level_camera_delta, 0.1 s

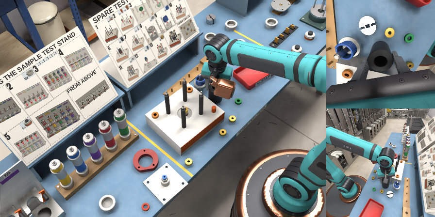R 129 1139 936, 0 100 0, 95 0 -33, 58. Camera 1216, -6 80 60, 100 7 0

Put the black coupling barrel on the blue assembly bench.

R500510500500500500490
